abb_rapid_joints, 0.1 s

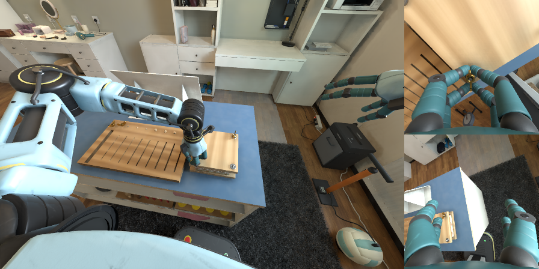R joints 101 68 -76 101 -85 77 -46, 554 -284 1092, 51 27 -82, -7 -93 -35, 112, tips 19 -66 131, 19 66 131, -19 66 131, -19 -66 131. L joints 104 44 -110 124 -87 76 -44, 374 126 870, 0 0 -100, -52 -86 0, 0, tips 18 3 130, 19 -10 130, -19 -8 129, -19 5 130. Torso joints 627. Base. Head 17 50. Camera 127 21 1329, 62 19 -76, 29 -96 0
T_ROB_R: MoveAbsJ [100.8,68.2,-76.0,100.9,-85.1,77.4,-45.9], vmax, fine, tool0;
T_ROB_R: g_MoveTo 111.7;
T_ROB_R: Set_thumb [18.6,-66.0,130.9];
T_ROB_R: Set_index [18.6,65.7,130.9];
T_ROB_R: Set_middle [-18.6,65.5,130.9];
T_ROB_R: Set_ring [-18.6,-65.6,130.9];
T_ROB_L: MoveAbsJ [103.8,44.4,-109.8,124.1,-87.4,76.3,-43.6], vmax, fine, tool0;
T_ROB_L: g_MoveTo 0.0;
T_ROB_L: Set_thumb [18.4,3.4,129.7];
T_ROB_L: Set_index [18.6,-9.7,130.2];
T_ROB_L: Set_middle [-18.6,-7.7,128.8];
T_ROB_L: Set_ring [-18.6,5.5,129.9];
Set_torso [627.4];
Set_base [0.0,0.0,0.0];
Set_head [16.9,49.6];

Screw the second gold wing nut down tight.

T_ROB_R: MoveAbsJ [100.5,68.3,-76.2,101.1,-85.2,77.1,-45.9], vmax, fine, tool0;
T_ROB_R: Set_thumb [18.6,-65.3,131.4];
T_ROB_R: Set_index [18.6,65.5,131.4];
T_ROB_R: Set_middle [-18.6,65.4,131.4];
T_ROB_R: Set_ring [-18.6,-65.4,131.4];
T_ROB_L: MoveAbsJ [103.0,44.4,-109.3,123.9,-87.9,76.7,-81.0], vmax, fine, tool0;
T_ROB_L: Set_thumb [18.4,-24.6,108.5];
T_ROB_L: Set_index [18.6,30.5,96.6];
T_ROB_L: Set_middle [-18.6,28.0,99.2];
T_ROB_L: Set_ring [-18.6,-33.8,94.4];
Set_torso [629.5];
